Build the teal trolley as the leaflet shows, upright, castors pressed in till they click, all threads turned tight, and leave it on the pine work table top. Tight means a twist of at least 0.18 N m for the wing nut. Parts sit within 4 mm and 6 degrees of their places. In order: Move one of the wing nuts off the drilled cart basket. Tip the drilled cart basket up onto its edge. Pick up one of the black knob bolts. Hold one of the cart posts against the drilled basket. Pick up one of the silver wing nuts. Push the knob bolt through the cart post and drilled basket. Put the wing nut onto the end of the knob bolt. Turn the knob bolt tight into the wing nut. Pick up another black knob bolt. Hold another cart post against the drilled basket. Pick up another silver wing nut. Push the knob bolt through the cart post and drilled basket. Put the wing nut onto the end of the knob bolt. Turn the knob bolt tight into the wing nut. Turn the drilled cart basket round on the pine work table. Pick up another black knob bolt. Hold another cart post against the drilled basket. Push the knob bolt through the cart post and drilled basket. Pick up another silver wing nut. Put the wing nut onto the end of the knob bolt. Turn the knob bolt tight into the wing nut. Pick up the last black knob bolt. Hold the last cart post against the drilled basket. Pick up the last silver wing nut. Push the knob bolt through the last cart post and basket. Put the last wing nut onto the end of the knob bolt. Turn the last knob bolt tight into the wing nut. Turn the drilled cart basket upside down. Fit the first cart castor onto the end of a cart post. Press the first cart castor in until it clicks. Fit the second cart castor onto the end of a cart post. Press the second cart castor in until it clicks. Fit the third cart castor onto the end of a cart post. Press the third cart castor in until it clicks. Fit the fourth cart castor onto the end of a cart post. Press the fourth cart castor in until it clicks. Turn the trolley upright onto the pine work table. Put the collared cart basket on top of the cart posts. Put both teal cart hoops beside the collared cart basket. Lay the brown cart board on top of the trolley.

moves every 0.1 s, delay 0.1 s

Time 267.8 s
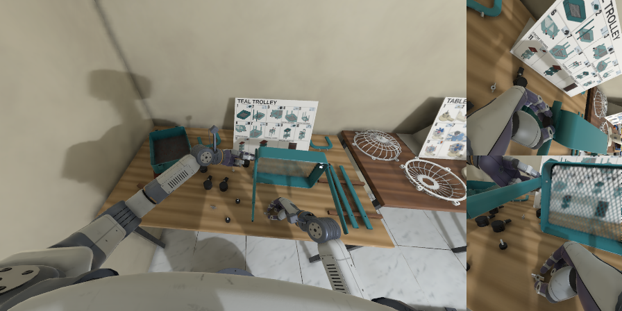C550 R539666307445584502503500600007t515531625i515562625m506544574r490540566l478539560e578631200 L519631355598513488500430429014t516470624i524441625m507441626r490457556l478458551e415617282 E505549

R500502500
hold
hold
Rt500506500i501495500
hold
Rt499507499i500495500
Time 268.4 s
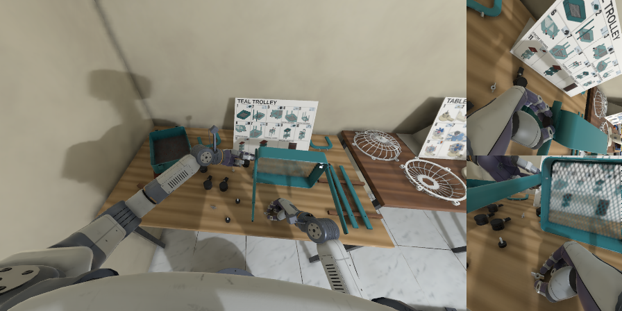C550 R539666307445584502503500600004t516533625i516560626m506544574r490540566l478539560e578631201 L519631355598513488500430429014t516470624i524441625m507441626r490457556l478458551e415617282 E505549

Rt499506499i500495500
Rt499505500i501495500
Rt499504500i500497500
Rt500502499i501496499
Rt500506497i501493497m500500497r500501498l501500498
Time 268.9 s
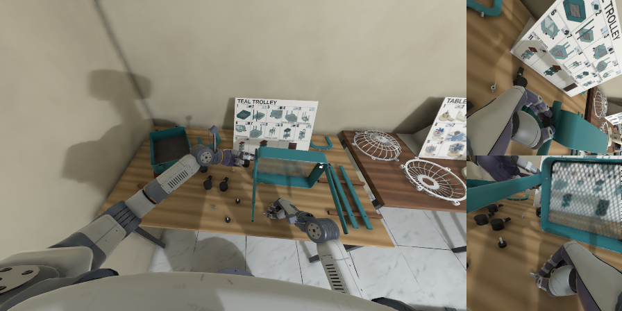C550 R539666307445584502503500600000t516539625i516555626m506544574r490540566l478539560e578631201 L519631355598513488500430429014t516470624i524441625m507441626r490457556l478458551e415618282 E505549

Rt500506497r500500497l501500497
Rt500508498i501493498m500500497r500500497
Rt500505499i501496499m500500497r500500497l500500497
Rm500500497
Ri501495499m500500497r500501498l500501498
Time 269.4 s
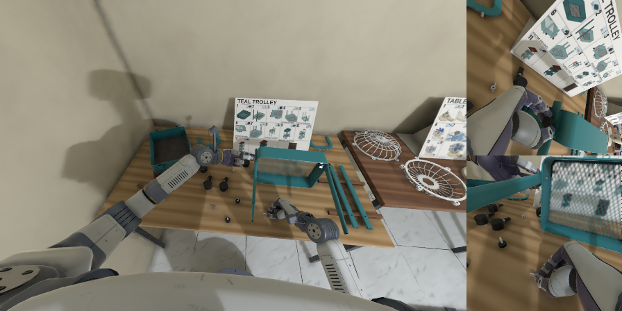C550 R539666307445584502503500600000t516539624i517554626m506544569r490540562l479539556e578631200 L519631355598513488500430429014t516470624i524441625m507441626r490457556l478458551e415617282 E505549

R500499500
R500496500
R500491500
R501484501500499500500
R504476503502497499500
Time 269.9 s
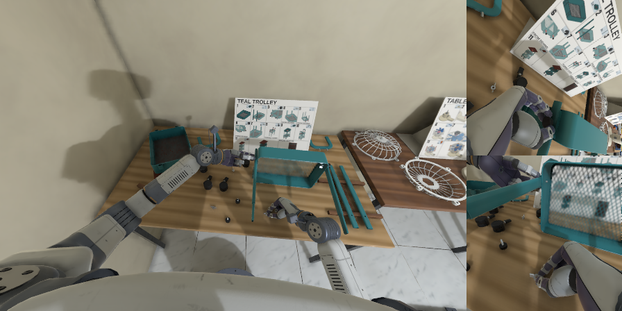C550 R538664307445584502503500600000t516539625i517554626m506544568r490541561l479540555e578631201 L519630355598513488500430429014t516470624i524441625m507441626r490457556l478458551e415617282 E505549

R508469506504495497500e514499510
R513463509506492496500e522497516
R517458512508489495500e532494522
R519455514510487493500e536491526
R519455514511488492500e534490527
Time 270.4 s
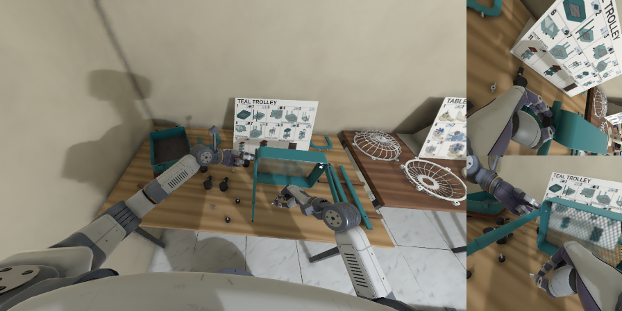C550 R545644312451587504488489599000t516539625i517554626m506544568r490541561l479540555e588629208 L519631355598513488500430429014t516470624i524441625m507441626r490457556l478458551e416617282 E505549

R519455514511489491500e532488527
R518457514511490491500e529486527
R516458514512491490500e526485525
R514461513511492489500e521487525
R513463512512493488500
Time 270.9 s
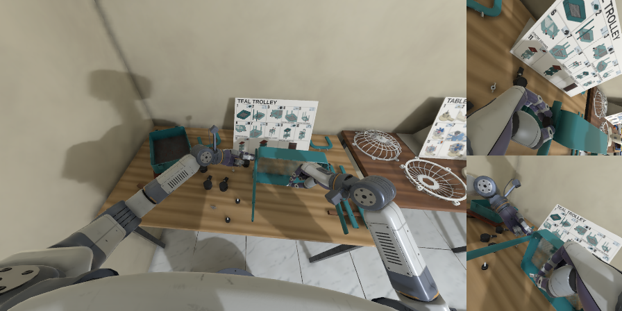C550 R555621320466593515466473590000t516539625i517554626m506544568r490541561l479540555e604622222 L519630355598513488500430429014t516470624i524441625m507441626r490457556l478458551e415617282 E505549

R511467512512495487500
R508469511511496486500
R505472510510497486500
R504475510510499485500
R502476509510499485500
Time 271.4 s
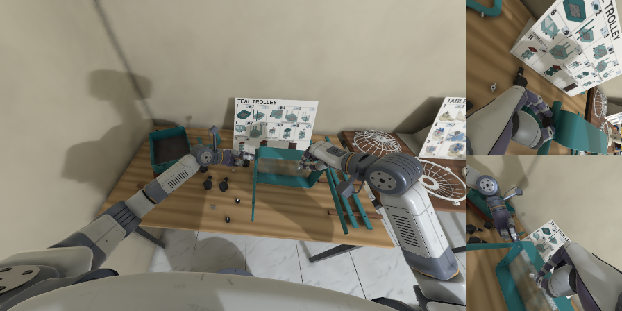C550 R560603327489594533451466580000t516539625i517554626m506544568r490541561l479540555e613615234 L519630355598513488500430429014t516470624i524441625m507441626r490457556l478458551e415617282 E505549

R500479508509499484500
R498482508508500484500t501505498
R496483508507501484500
R495483507507501483500
R493484506507501482500
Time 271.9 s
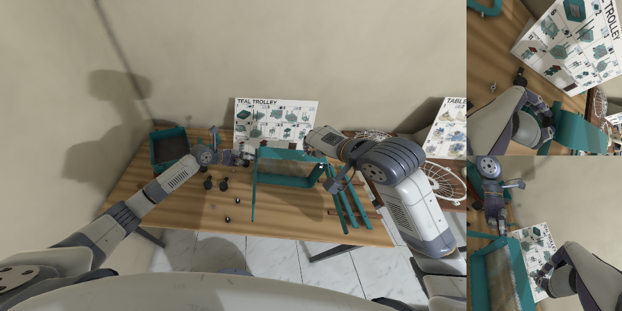C550 R561592332517587547441471575000t516539624i517554626m506544568r490541561l479540555e616609248 L519630355598513488500430429014t516470624i524441625m507441626r490457556l478458551e415617282 E505549

R492485506506501483500
R491485505505500483500 Lt499488497m499506498
R490486505504500482500
R489487505504500482500
R488488505504500482500
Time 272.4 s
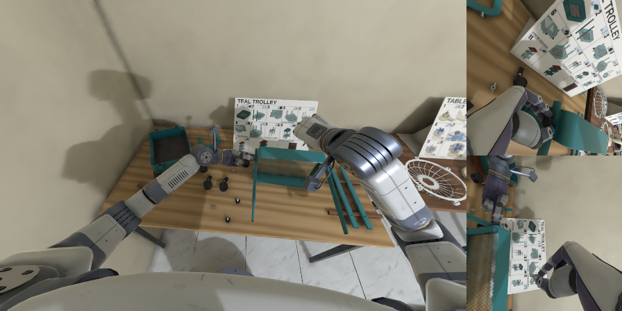C550 R557584335544571555434484573000t516539624i517553626m506544568r490541561l479540555e612603265 L519630355598513488500430429014t515470624i524441625m506440626r490457556l478458551e415617282 E505549

R488488504504500482500 L501500500
R488488503504500482500
R487489503503499482500
R487490503503498482500
R487490503503498482500
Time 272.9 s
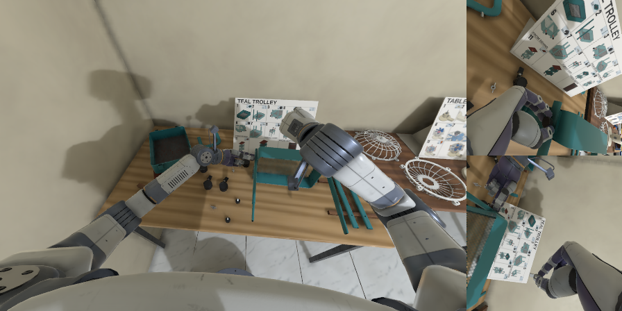C550 R550576337566545560431504572000t516539624i517553626m506544568r490541561l479540555e603595283 L519630355598512488500430429014t515470624i524441625m506440626r490457556l478458551e416617282 E505549

R487491502503497482500
R488493502502497483500
R488493502502497483500
R488494501502496483500
R488495500502495483500
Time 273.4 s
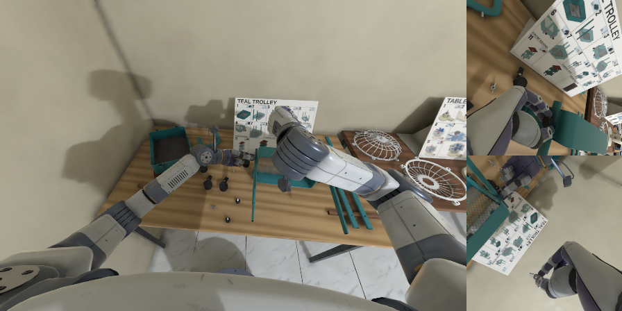C550 R543571338573519566431524569000t516539624i517553626m506544568r490541561l479540555e597587292 L519630355598513488500430429014t515470624i524441625m506440626r490457556l478458551e416617282 E505549

R492497501501496487500
R497499501501498494500
R500500500
Lt501489497m500507497
hold
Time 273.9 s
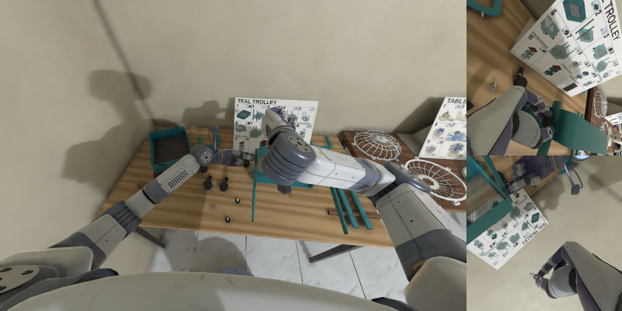C550 R541569339572509569432531567000t516539624i517553626m506544568r490541561l479540555e597585294 L519630355598513488500430429014t515469624i524441625m506440626r490457556l478458551e416617282 E505549

R498500500500499496500
R494500500501496489500
R492500500502494485500
R492500500502494483500
R493502500501493483500
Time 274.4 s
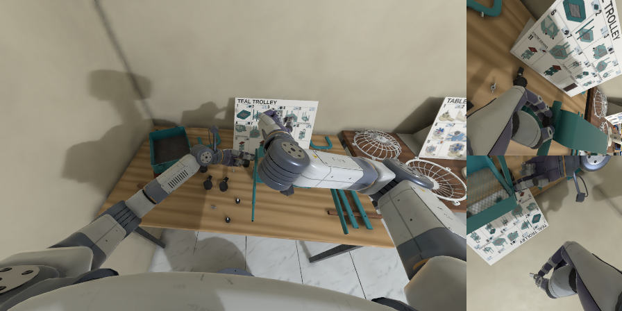C550 R538569339567493574435544563000t516539624i517553626m506544568r490541561l479540555e597582295 L519630355598513488500430429014t516470624i524441625m506440626r490457556l478458551e416617282 E505549

R494504500501493484500
R495507499502493484500
R496509499502492484500
R496510499502491484500
R497510499502492484500
